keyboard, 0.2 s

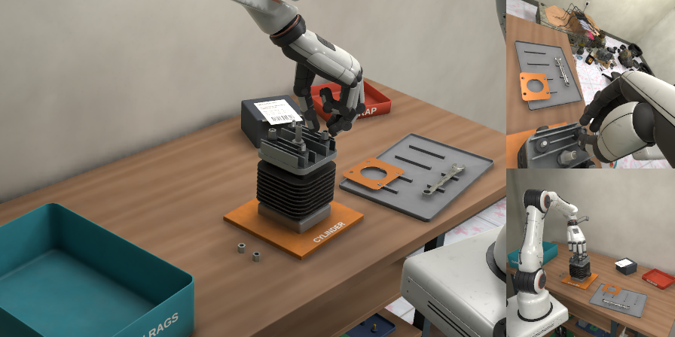R 148 686 1397, -1 100 1, 100 1 9, 13, tips 21 49 177, 33 83 178, 8 84 178, -14 57 94, -31 56 83. Base. Camera 904, 1 49 87, 100 -2 0

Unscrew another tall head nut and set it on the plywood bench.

> d1 f1 w2 e23 x1 little 0 -1 1
